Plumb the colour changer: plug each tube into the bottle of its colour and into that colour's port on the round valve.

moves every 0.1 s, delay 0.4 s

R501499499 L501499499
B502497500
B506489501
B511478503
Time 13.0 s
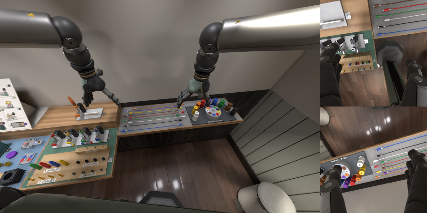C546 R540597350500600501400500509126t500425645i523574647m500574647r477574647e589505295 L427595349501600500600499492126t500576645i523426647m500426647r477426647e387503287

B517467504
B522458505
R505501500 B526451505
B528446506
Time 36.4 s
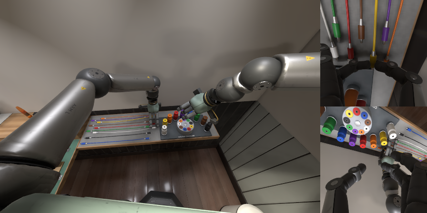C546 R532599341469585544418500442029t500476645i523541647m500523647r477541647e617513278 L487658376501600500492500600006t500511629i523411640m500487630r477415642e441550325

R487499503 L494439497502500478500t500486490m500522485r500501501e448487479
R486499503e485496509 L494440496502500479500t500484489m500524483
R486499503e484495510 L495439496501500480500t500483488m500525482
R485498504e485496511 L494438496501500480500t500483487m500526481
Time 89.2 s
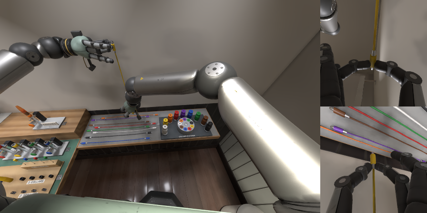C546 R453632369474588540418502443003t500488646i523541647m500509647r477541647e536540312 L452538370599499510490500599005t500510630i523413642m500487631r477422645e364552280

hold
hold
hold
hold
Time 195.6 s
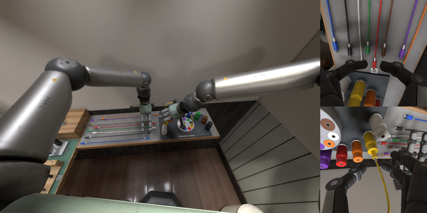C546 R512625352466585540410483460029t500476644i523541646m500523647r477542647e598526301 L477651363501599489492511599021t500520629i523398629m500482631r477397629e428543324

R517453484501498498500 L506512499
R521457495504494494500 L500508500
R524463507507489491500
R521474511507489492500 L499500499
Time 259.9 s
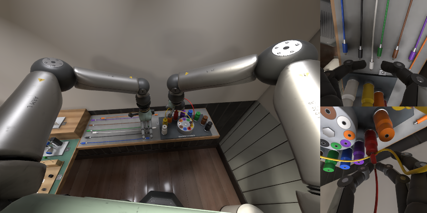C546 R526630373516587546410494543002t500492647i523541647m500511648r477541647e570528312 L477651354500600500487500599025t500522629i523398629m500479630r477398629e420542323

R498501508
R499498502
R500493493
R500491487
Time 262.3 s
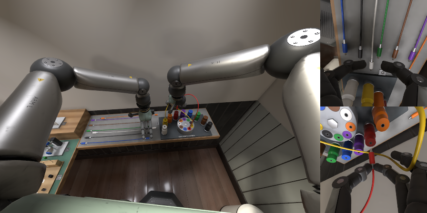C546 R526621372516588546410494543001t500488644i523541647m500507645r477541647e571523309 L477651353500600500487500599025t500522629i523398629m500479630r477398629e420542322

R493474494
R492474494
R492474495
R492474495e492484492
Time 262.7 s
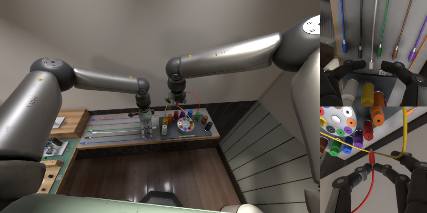C546 R524613371516587546410494543001t500488644i523541647m500507645r477541647e571517307 L477651353500600500487500599025t500522629i523398629m500479630r477398629e420542322

R493474495e489479489
R494477495e490480489
R495482495
R498491497
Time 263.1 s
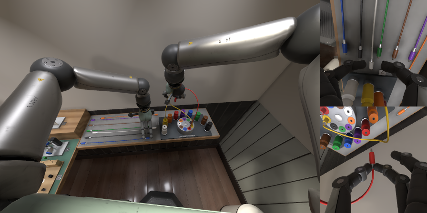C546 R520600369516588546410494543001t500488644i523541647m500507645r477541647e570511305 L477651353500600500487500599025t500522629i523398629m500479630r477398629e420542322

R500497499
hold
hold
hold
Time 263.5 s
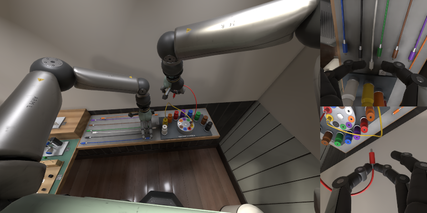C546 R518592368516587546410494543001t500488644i523541647m500507645r477541647e566503300 L477651353500600500487500599025t500522629i523398629m500479630r477398629e420542323

L493489496500496499500
L485479495501493498500t500497499i500501501m500504499r500501501
L478469493501490497500t500499500i500499500m500501500r500499500
L473463491500486496500t500498499i500500501m500503499r500500501
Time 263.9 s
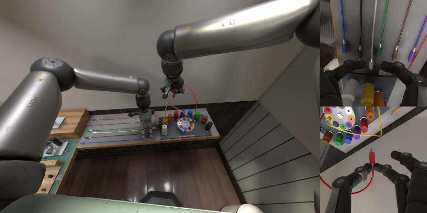C546 R518592368516588546410494543001t500488644i523541647m500507645r477541647e566503300 L477651353500600500487500599025t500522629i523398629m500479630r477398629e420542322

L472461491498481495500t500501500i500499500m500499501r500499500
R500499498 L475465491497477494500t500501500
R499499497501500501500 L482474493496475493500t500501500m500499501
R497500495502499502500 L488482495494474493500
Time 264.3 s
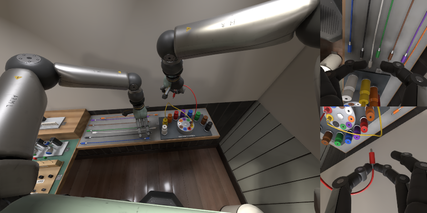C546 R518591368516588546410494543001t500488644i523541647m500507645r477541647e566503300 L470641351504600501475500597022t500521629i523397629m500481630r477397629e411538319

R494500493503499504500 L492487495493475493500
R492500491504499505500 L493488495494475493500
R490499488505498506500 L492487494494474493500t500499500
R487499486506498507500 L492487493494474492500
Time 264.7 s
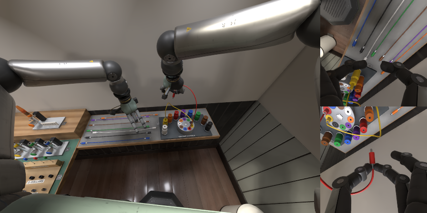C546 R517591367515587547410493543001t500488644i523541647m500507645r477541647e566503300 L460628349513599499443509582023t500522629i523398629m500481631r477398629e394534310

R486499486506498507500 L492487494494475492500
R487501487506497507500 L492487495494474492500
R487501487506497507500 L492487494494474493500e483502481
R487503487506498508500 L492487494493474493500
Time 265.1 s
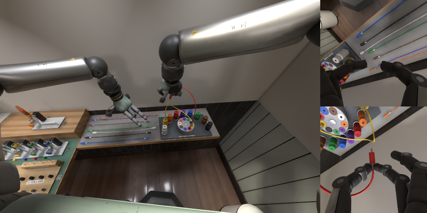C546 R512591364507585552410483540001t500488644i523541647m500507645r477541647e570503299 L456623347525597497418523552023t500521629i523397629m500481631r477397629e384537303

R488504487506498508500e503503501 L493486494494474492500
R488506486505498507500 L493488494493474492500
R488506487505498506500 L496490495492475492500
R488508488505497507500 L500493495490476492500
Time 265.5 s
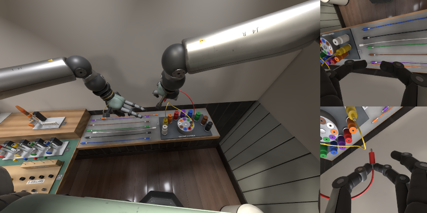C546 R506592359496580560411470534001t500488644i523541647m500507645r477541647e573503299 L453617345536593501408536515023t500521629i523397629m500481631r477397629e375540294

R490509489506497507500 L505497497488477492500
R491511489505498506500 L509500498486478491500
R492511489505499505500 L511501498485479491500
R491511489505498506500 L511502498484479491500
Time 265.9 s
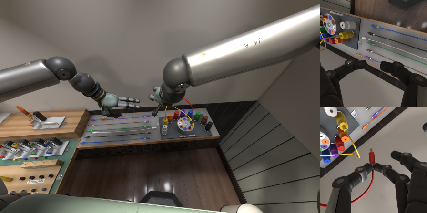C546 R500595354486574566414458529001t500488644i523541647m500507645r477541647e574505300 L450612344546589506415546475023t500521629i523397629m500481631r477397629e367543285

R490511489505498506500 L511502498484479490500
R491511489504498506500 L511502498485479490500
R492511489504498505500e491511507 L511502498485480491500
R492511490505498505500e489511507 L512501498485479491500
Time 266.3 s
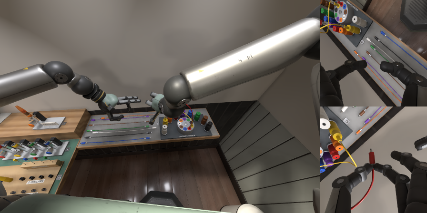C546 R496599350479568571417450524001t500488644i523541647m500507645r477541647e573508303 L453612343554584505432547443023t500521629i523397629m500481631r477397629e365546282

R492510491504498505500 L511501498485479491500
R494509492503499504500 L511502497485479490500
R496506493503499503500 L512502497485479490500
R497504494502499502500 L513502498485479491500
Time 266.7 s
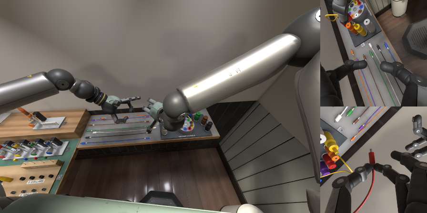C546 R490605346471560575421440517001t500488644i523541647m500507645r477541647e570513306 L459614343565576505465535413023t500521629i523397629m500481631r477397629e364550280

R499502496501500501500 L520502500488484493500e502503505
L526502501492490495500e506501514
L526501502497495498500
L522501501
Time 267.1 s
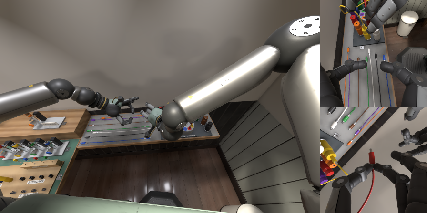C546 R488608343466554577424436512001t500488644i523541647m500507645r477541647e567518309 L464615342573567510500516401023t500521629i523397629m500481631r477397629e362553277

L513500500
hold
hold
hold
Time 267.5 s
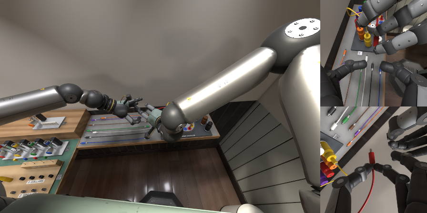C546 R487609343466554577425435512001t500488644i523541647m500507645r477541647e566519309 L474616343575564514514505401023t500521629i523397629m500481631r477397629e364554280

R501499499 L505500499
L510501500
L512500501
L512500501
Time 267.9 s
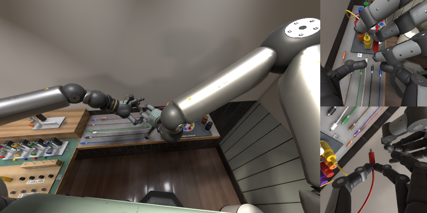C546 R487608343466554577425435512001t500488644i523541647m500507645r477541647e566519309 L476616344575564514514505401023t500521629i523397629m500481631r477397629e366554283

L511500500
L511500499
L511500500
L511501500
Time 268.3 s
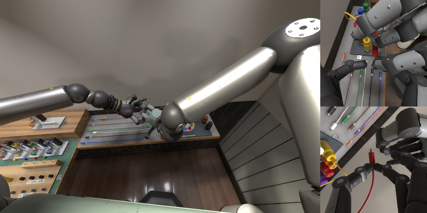C546 R487608343466554577425435512001t500488644i523541647m500507645r477541647e566519309 L479616344575564514514505401023t500521629i523397629m500481631r477397629e367555285

hold
hold
L501499499
hold
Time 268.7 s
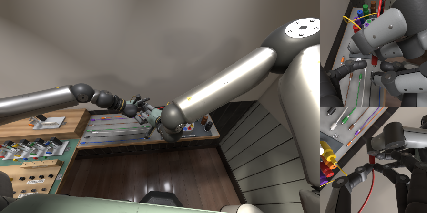C546 R487608343466554577425435512001t500488644i523541647m500507645r477541647e566519309 L484617345575564514514505401023t500521629i523397629m500481631r477397629e369555288

Lt500499500m500502500
Lt500495500m500505500
L502499499m500505500
Lm500505500
Lt500497500m500505500
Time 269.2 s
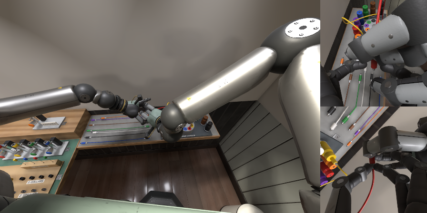C546 R487608343466554577425435512001t500488644i523541647m500507645r477541647e566519309 L485617345575564514514505401023t500521629i523397629m500481631r477397629e370556290

Lt500497500m500505500
Lt500497500m500505500
Lt500499500m500501500
Lt500495496i500503502m500510493r500503502
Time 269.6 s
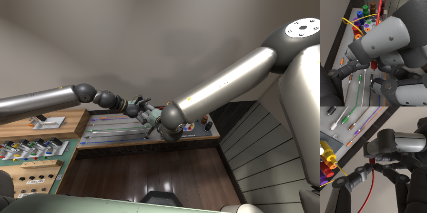C546 R487608343466554577425435512001t500488644i523541647m500507645r477541647e566519309 L485617345575564514514505401013t500517629i523397629m500486631r477397629e370556290

Lt500488491i500506505m500520485r500506505
Lt500484488i500506505m500526479r500506505
Li500506505m500524482r500506505
Lt500484490i500506505m500525481r500506505
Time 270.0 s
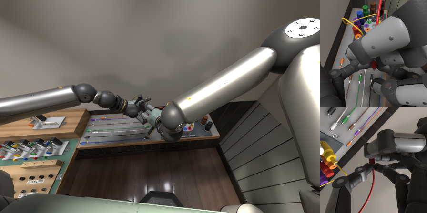C546 R487608343466554577425435512001t500488644i523541647m500507645r477541647e566519309 L485617345575564514514505401008t500515629i523397629m500489631r477397629e370556290

Li500507505m500525482r500507505
Li500507504r500507504
Rt500491500m500506499 Li500507504m500526481r500507504
Rt500490499 Li500507504r500507504
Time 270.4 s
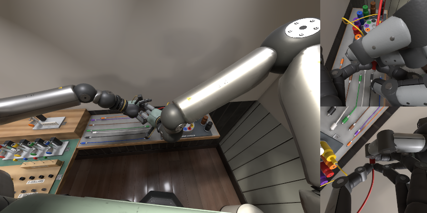C546 R487608343466554577425435512001t500488644i523541647m500507645r477541647e566519309 L485617345575564514514505401004t500513627i523404635m500491629r477404635e370556290

Li500507504r500507504
Rt500491500m500508500 Li500507504r500507504
Rt500496501m500510502
Rt500498502 Li500504502r500504502
